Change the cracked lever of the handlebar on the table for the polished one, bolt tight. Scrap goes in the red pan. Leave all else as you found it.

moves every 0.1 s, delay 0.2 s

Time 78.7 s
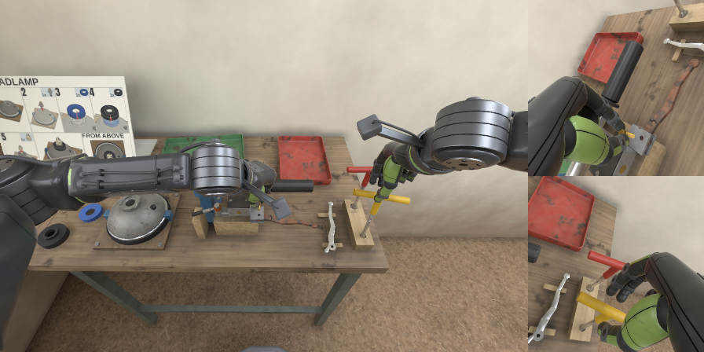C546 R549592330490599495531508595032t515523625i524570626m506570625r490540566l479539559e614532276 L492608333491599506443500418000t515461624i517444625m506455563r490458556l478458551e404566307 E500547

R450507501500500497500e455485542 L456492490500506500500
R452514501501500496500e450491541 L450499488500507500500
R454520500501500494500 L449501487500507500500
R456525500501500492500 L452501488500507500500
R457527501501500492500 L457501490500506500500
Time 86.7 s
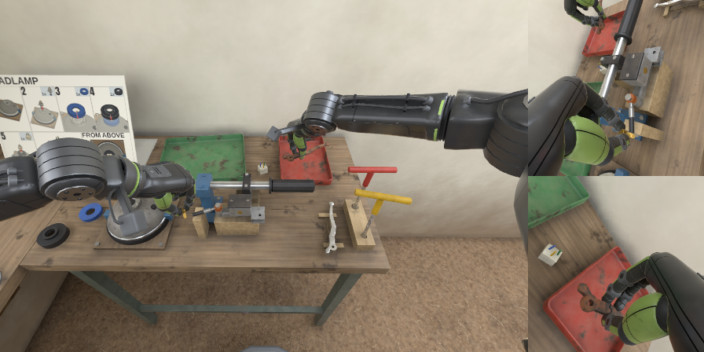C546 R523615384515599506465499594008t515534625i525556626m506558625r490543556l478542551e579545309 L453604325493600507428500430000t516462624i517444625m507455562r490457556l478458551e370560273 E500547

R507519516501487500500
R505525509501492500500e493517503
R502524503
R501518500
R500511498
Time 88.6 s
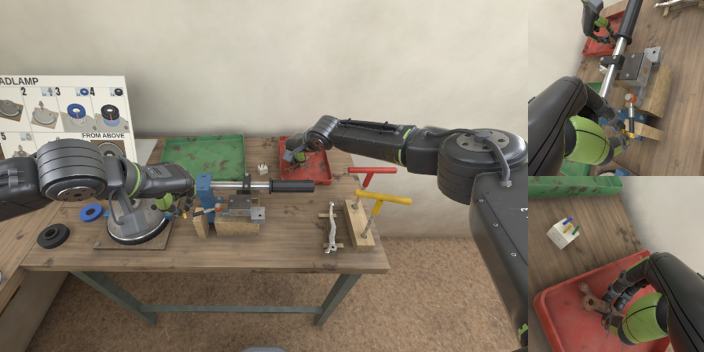C546 R524637393514599509449499586008t515534624i525557626m506558625r490543556l478542551e571561311 L453605325493600507428500430000t516462624i517444625m507455562r490457556l478458551e370560272 E500547

hold
hold
hold
Rt502511497i498494498m500495498 L501499499
Rt500501500i500500501m500499500
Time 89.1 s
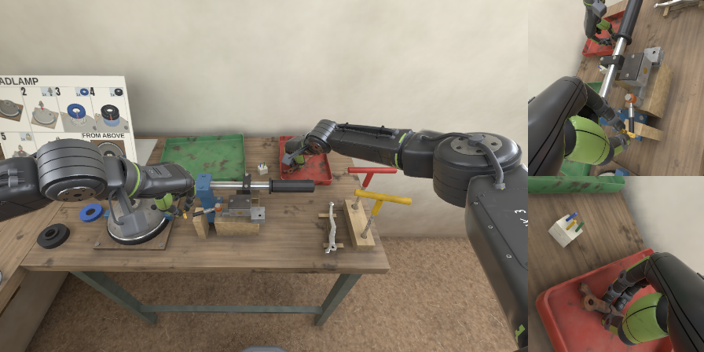C546 R524638394514599509449499586008t515534624i525557626m506558625r490543556l478542551e571562311 L453605325493600507428500430000t517462624i517444625m507455562r490457556l478458551e370560272 E500547

Rt500498500i500502500m500502500
Rt500496500i500504500m500504500
Rt500491499i500514499m500511499r500499502l500499501
Rt500490500i500515499m500511500r500496504l501498505
Rt500494500r500499505l500499504
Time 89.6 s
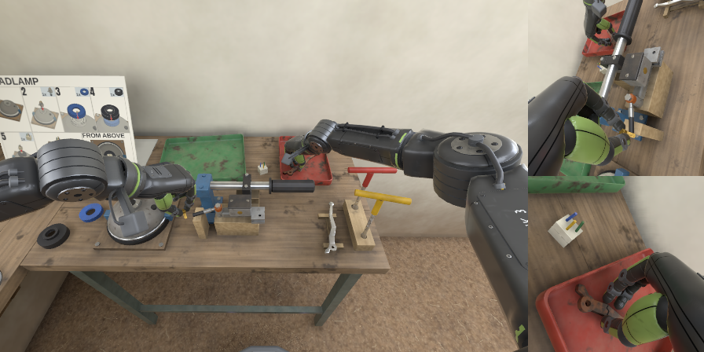C546 R524638394514599509449499586019t515529625i525563626m506563625r490543556l478541551e571562311 L453605325493600507428500430000t517462624i517444625m507455562r490457556l478458551e370560273 E500547

Ri499502500r500499503l501498504
Ri499498500r500501504l500499504
Rl501499504
Rr500501503
Rr500500502
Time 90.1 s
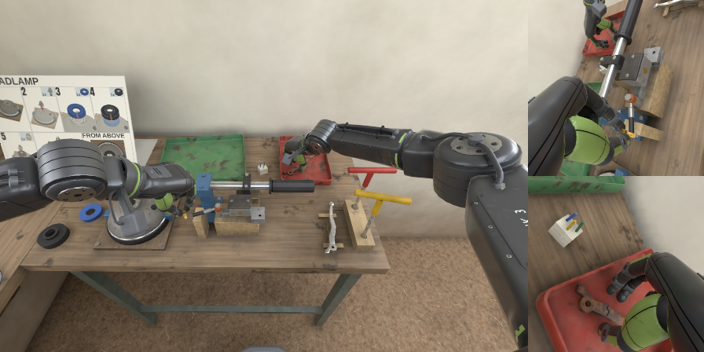C546 R524638394514599509449499586033t515523625i524571625m506571625r490541563l478539558e571562311 L453605325493600507428500430000t517462624i517444625m507455562r490457556l478458551e370560273 E500547

R500495499
R500490499r500499501
R499481496
R497472492r500499501e507481500
R494462488e508474500
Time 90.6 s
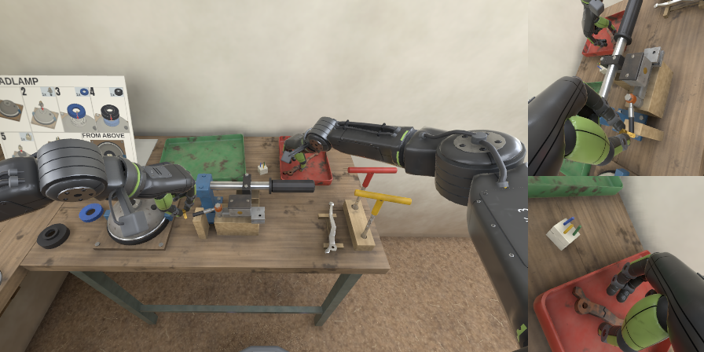C546 R523634393514599509449499586033t515523625i524571625m506571625r490541565l479539559e572560311 L453605325493600507428500430000t517462624i517444625m507455562r490457556l478458551e370560272 E500547

R490455485e508472498
R490452483e509471496
R491455480e509473495
R495462474499497500500e513474492
R499472467499492500500e521480488
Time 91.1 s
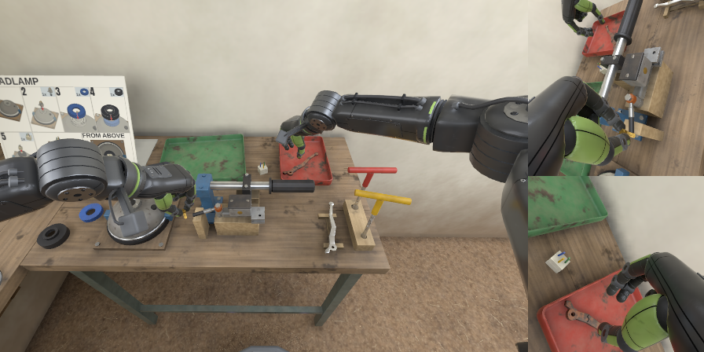C546 R518612385514599510449498586033t515523625i524571625m506571625r490540566l479539559e578544309 L453605325493600507428500430000t517462624i517444625m507455562r490457556l478458551e370560273 E500547

R505483459499488500500
R509492452500485499500
R512498448500483499500
R512499447500483500500e535498476 Lt501487496
R512500446499483500500e533499475
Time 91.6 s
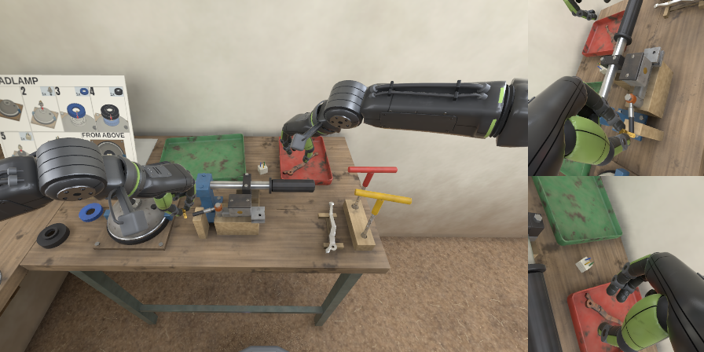C546 R520603363512598513431499573033t515523625i524571625m506571625r490540566l479539559e593538300 L453604325493600507428500430000t517462624i517444625m507455562r490457556l478458551e370560273 E500547

R512500447499483499500e530501475
R512500447499483499500e529500473
R512500447499483500500e526501472
R512503451500483500500
R514510459500485500500
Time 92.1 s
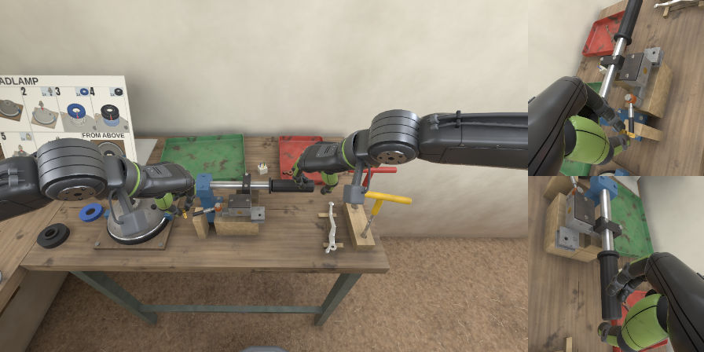C546 R526603333508598517411499545033t515523625i524571625m506571625r490540566l479539559e610538286 L453604325493600507428500430000t516462625i517444625m507455562r490457556l478458551e370560273 E500547

R517520471499489500500
R520532485
R520538495499498500500
R519538500
R514532503e501511499
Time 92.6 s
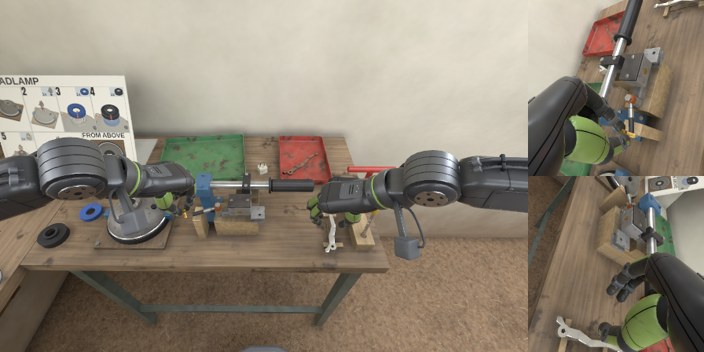C546 R534616323506598518406500533033t515523625i524571625m506571625r490540566l479539559e618546275 L453604325493600507428500430000t516462625i517444625m507455562r490457556l478458551e370560273 E500547

R507524503e498506504
R502514501
R500505500
hold
hold
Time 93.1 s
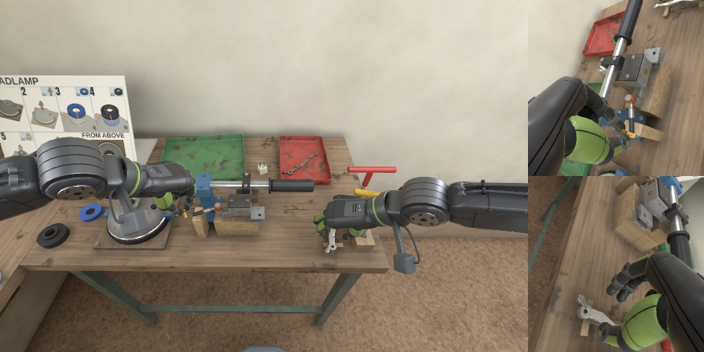C546 R538628324506598517406500533033t515523625i524571625m506571625r490540566l479539559e618549276 L453604325493599507428500430000t516462625i517444625m507455562r490457556l478458551e370560273 E500547

R500499499
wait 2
R501503502
R501507505499500500500
R501511508498500501500
R502514509497500501500 Lt502486495
R502514507
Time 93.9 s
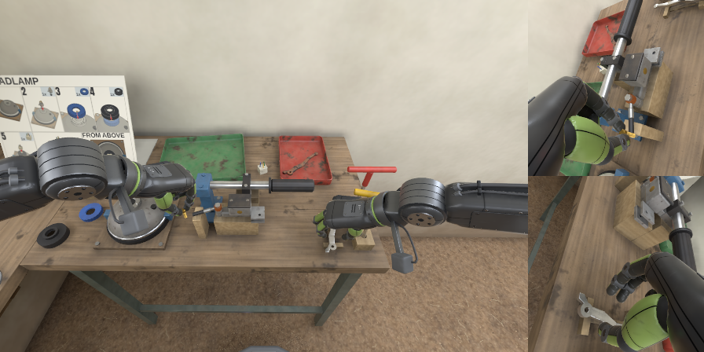C546 R539630326506598517406500533033t515523625i524571625m506571625r490540566l479539559e617550278 L453604325493599507428500430000t516462625i517444625m507455562r490457556l478458551e370560273 E500547

R501513505499500500500
R501510503
R501507501
R500503500499500501500
hold
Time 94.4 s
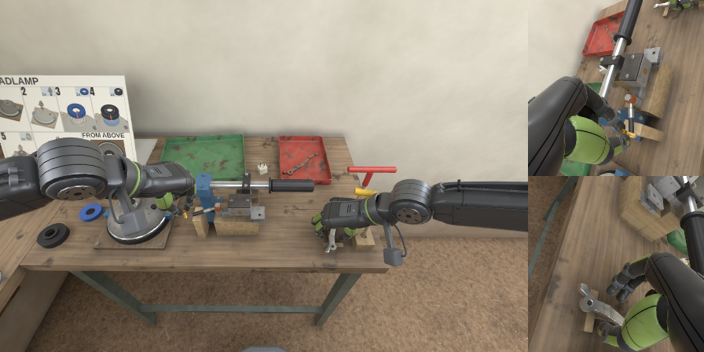C546 R539637329505599514406500533033t515523625i524571625m506571625r490540566l479539559e615553281 L453604325493599507428500430000t516462624i517444625m507455562r490457556l478458551e370560273 E500547

R500500499
hold
Rt500506500i500495500m500495500
R499499499499500500500
Rt500506500i500495500m500495500
Rt500505500i500495500m500495500
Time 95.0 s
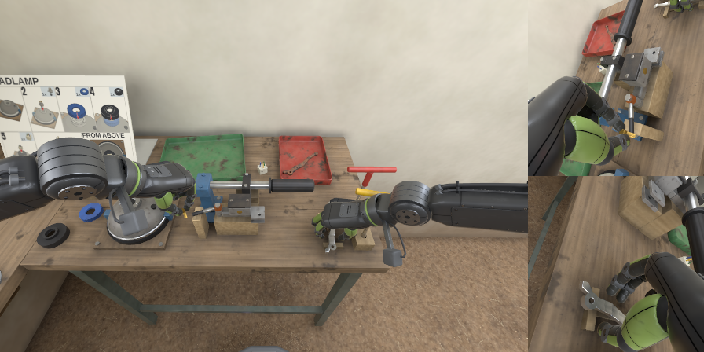C546 R540638329505599514406500534027t515526625i524568625m506568625r490540566l479539559e615553281 L453604325493600507428500430000t516462624i517444625m507455562r490457556l478458551e370560273 E500547

Rt500505500i500495500m500495500
Rt500505500i500495500m500495500
Rt500505500i500495500m500495500
Rt500506500i500495500m500495500
Rt500502499i499499499m500499499
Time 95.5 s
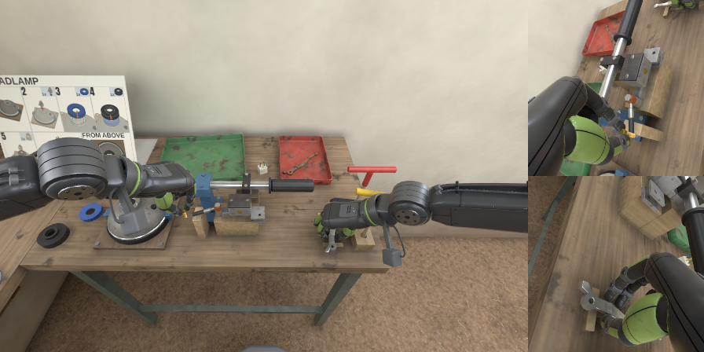C546 R539637329505599514406500534012t515533625i524561625m506560625r490540566l479539559e615553281 L453604325493600507428500430000t516462624i517444625m507455562r490457556l478458551e370560273 E500547

Rt501510497i499496499m500497498r500500499
Rt502517493i498493497m500493496r500500497l500500498
Rt502521492i498490497m499491496l501500497
Rt502519493i498490496r500500497
Rt502519493i498489496m499490495r500500497l501501497
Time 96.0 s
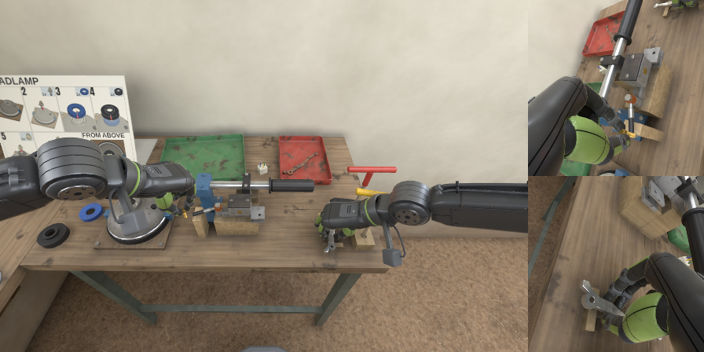C546 R539637329505599514406500534008t515536624i524560626m507559625r490540564l479539558e615553281 L453604325493599507428500430000t516462624i517444625m507455562r490457556l478458551e370560273 E500547

Rr500500497
Rm500490496r500500497l500500498
Rr500500497l500500498
hold
R500498499
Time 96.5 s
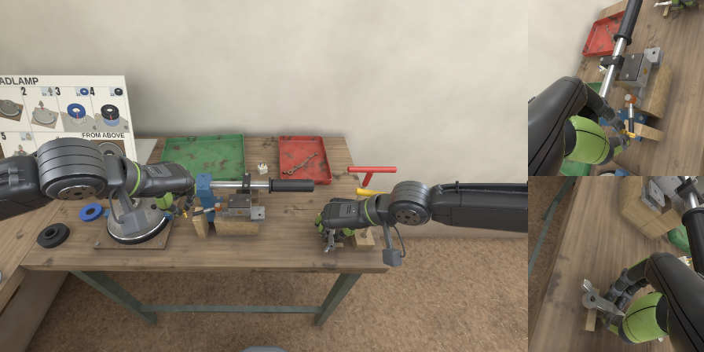C546 R539637329505599514406500534008t515536624i523559625m506559625r491540560l479539554e615553281 L453604325493599507428500430000t516462624i517444625m507455562r490457556l478458551e370560273 E500547

R500496499r499501498l500501499
R500493499
R498489498
R495483495500502500500r500502499l500501499
R490479490499505499500
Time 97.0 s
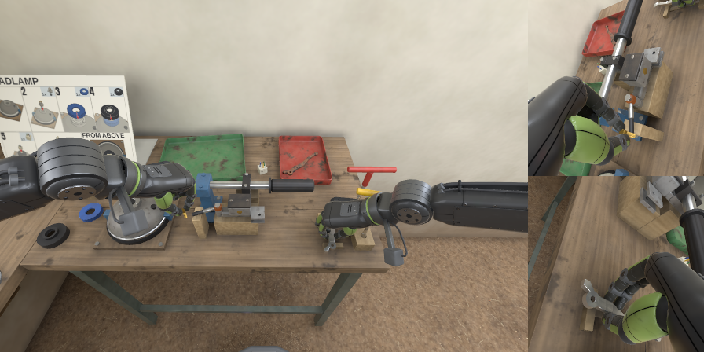C546 R539635329504599514406499534008t515536624i523559625m506559625r490541557l479540552e616552280 L453604325493599507428500430000t516462624i517444625m507455562r490457556l478458551e370560273 E500547

R485480487498509498500
R482485488498514498500
R481489490498517498500e493502512
R481491491498518499500
R481491492499518499500
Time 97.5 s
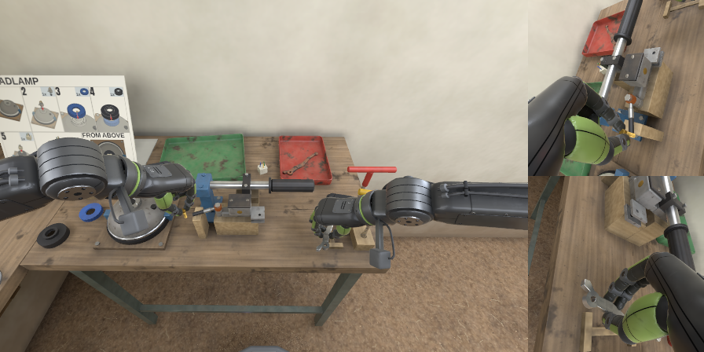C546 R531627324510599509416503554008t515536624i523559625m506559625r490542556l478541551e614552282 L453604325493599507428500430000t516462624i517444625m507455562r490457556l478458551e370560273 E500547

R481492492499519499500
R482492492499519498500
R483492492499518498500
R484494494499518499500e476502523
R486496497499519499500e473501523
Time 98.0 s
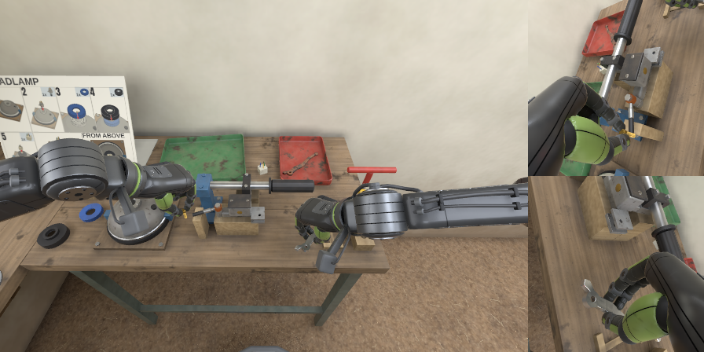C546 R522623320514599504437506577008t515536624i523559625m506559625r490542556l478541551e605555293 L453605325493600507428500430000t516462624i517444625m507455562r490457556l478458551e370560273 E500547

R488498500499519498500
R490499501498518498500
R491499501498518499500
R491499501499518499500
R490499501499518498500t501519493m499490495r500501499
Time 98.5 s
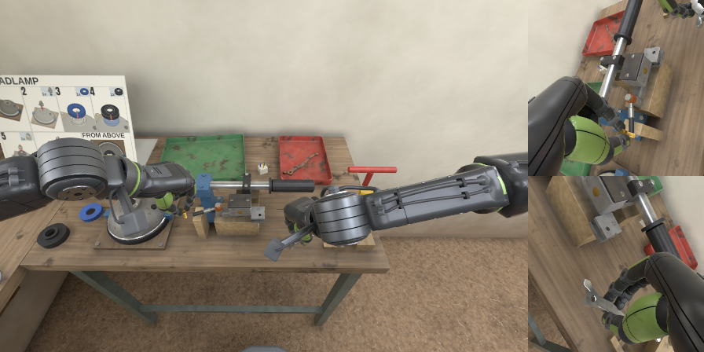C546 R516622320516599495467510594008t515536624i523559625m506559625r490542556l478541551e592557303 L453604325493600507428500430000t516462624i517444625m507455562r490457556l478458551e370560273 E500547

R490499502499518498500
R491499502498518498500e474503511
R491499502498518498500e475503510
R491499502499518498500e475504509
R492500501499517498500e476506507
